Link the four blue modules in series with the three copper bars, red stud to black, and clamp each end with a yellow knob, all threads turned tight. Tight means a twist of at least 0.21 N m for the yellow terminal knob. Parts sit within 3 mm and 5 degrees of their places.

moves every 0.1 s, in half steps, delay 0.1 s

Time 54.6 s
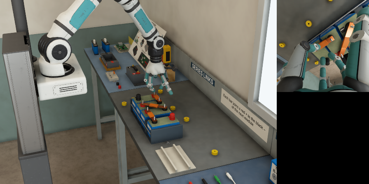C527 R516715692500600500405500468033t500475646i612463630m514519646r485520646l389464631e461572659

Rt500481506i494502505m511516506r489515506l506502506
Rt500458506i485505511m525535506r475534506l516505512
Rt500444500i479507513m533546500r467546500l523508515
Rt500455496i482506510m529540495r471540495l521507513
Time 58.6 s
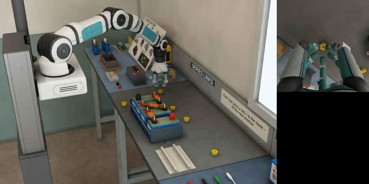C527 R523741755501600500404501473031t500474646i522493645m513518645r487518645l478493645e465622691

R499500498
Rm501501500
hold
hold
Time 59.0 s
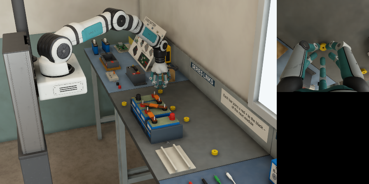C527 R523741756501600500404501473036t500474646i525492646m515521647r484521646l475492646e465623692

R499512496
R499528496499502502500
R499536496
R499532496t500502500i499500500m499499500r501499500l501500500
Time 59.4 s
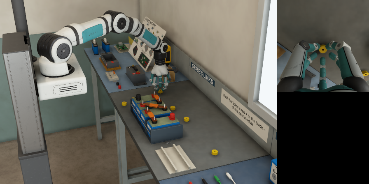C527 R523746755500600500404500473037t500474646i525492646m516522646r484521647l475492646e466626692

R499522496t500505500i496501500m497496500r503496500l504501500
R499510498
R499502498t500505500i496502500m497496500r503496500l504502500
Rt500505500i496502500m497496500r503496500l505502500
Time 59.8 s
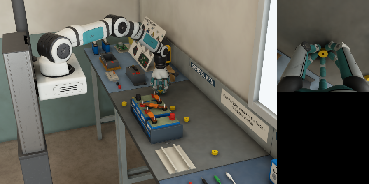C527 R524750755500600500404500473029t500478647i522493646m513519647r487518647l478493646e466631692

Rt500505500i496502500m497496500r503496500
R499498498t500499500i495501500m500499500r501500500l505501500
Ri495501500l501500500
Rt500505498i496501498m497495497r504495497l504501498
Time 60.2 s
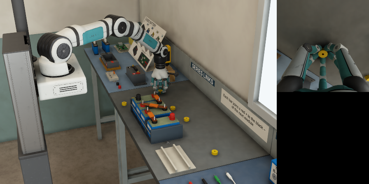C527 R523750755500600500404500473025t500480647i519494647m513517647r488517647l481494647e466631692

R499496498t500510496i490503494m492489494r508489494l511504494
R499478498t500514493i485505490m489485490r511485490l517505490
R497454495t500511495i487504493m491488493r509488493l513504493
R497424489t500510495i488504493
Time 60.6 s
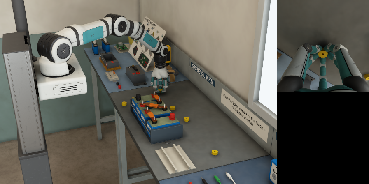C527 R523748755500600500404500473022t500481646i517495646m512516646r489515646l482494646e466630692

R497404481500498500500l512505493
R494394467t500511495i487504493m491487492r509488492l513505493
R490400452t500512494i485504492m490486491r510486491l515506492
R486414432t500513494i484504491m489485490r511485490l516506491
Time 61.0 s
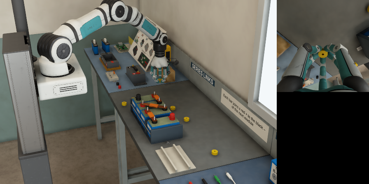C527 R523728750500600500404500473022t500482647i518495646m512516647r489515647l482494646e465611689

R483432417t500514493i483505490m488483489r512484489l517507490
R481456402
R480476393
R479490388m489484489
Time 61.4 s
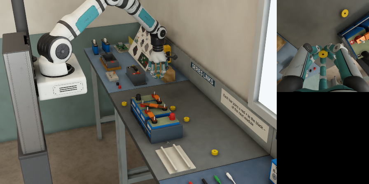C527 R519716732500600500404500473021t500482647i517495646m512516647r489515647l483494646e462590679

R478498390500498500500
R479504395
R481508403
R487510428
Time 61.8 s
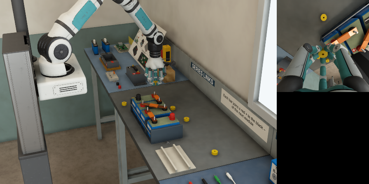C527 R515716709500600501404500472021t500482647i517495646m512516647r489515647l483494646e460578668

R492512454
R494512478
R497508489
hold
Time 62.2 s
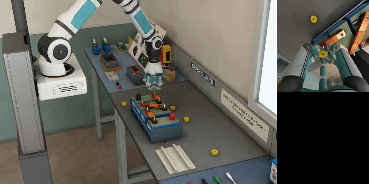C527 R513719701500600500404500472021t500482647i517495646m512516647r489515647l483494646e461576664

hold
R499498498
hold
Rt500514492i484504491m489483489l516507490
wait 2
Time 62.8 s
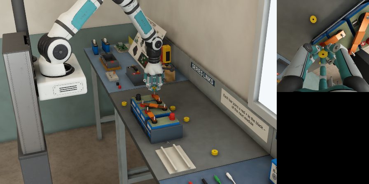C527 R513719700500600500404500472021t500482647i517494646m512516647r490515647l483494646e461576664

hold
R499500498
R498504499
R498508499
R498508499
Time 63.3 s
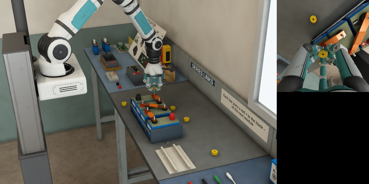C527 R513720701500600500404500472021t500482647i517494646m512516647r490515647l483495646e462577664

R499508498
R499508498
R499508498
R499508498
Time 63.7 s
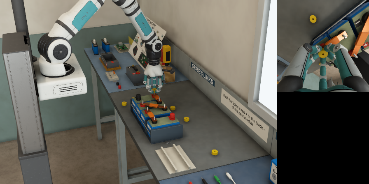C527 R513722701500600500404500472021t500482647i517494646m512515647r490515647l483495646e463578665

R499508498
R499508498
R499506498
Rt501515492m487484489l515506492
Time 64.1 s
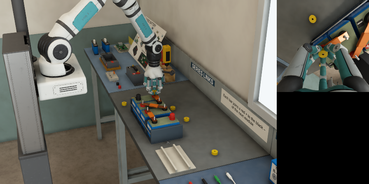C527 R513724701500600500404500472021t500482647i518494646m512515647r490515647l483495646e463579666

hold
hold
R499500498500544500500t501515492i485505492r511483489l515506491
R499500498500588500500
R499502498500606500500
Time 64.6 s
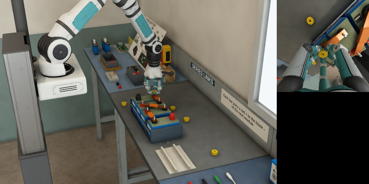C527 R513724701500600500400500493021t500482647i518494646m512516647r490515647l483494646e464579666

R499500498500608500500
R497500497500608500500
R497500497500608500500
R499500498500610500500
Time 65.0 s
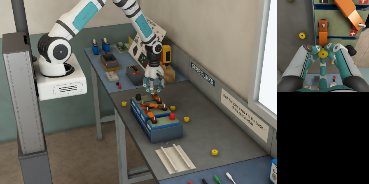C527 R513724701500600500424500566021t500482647i518494646m512516647r490515647l483494646e464580666

R499500498500610500500
R498500499500608500500
R498500499500608500500
R498500499500608500500
